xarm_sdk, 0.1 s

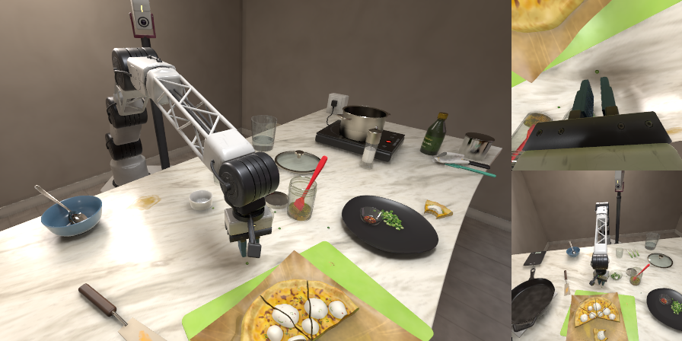R 923 658 56, -1 0 -100, 26 -97 0, 15. Camera 1361 639 508, -87 6 -49, 5 100 3
arm.set_servo_cartesian([922.6, 657.8, 56.5, -179.8, 0.4, 15.1])
arm.set_gripper_position(140)

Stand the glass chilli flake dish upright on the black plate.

arm.set_servo_cartesian([924.0, 657.1, 25.5, -179.8, 0.1, 15.1])
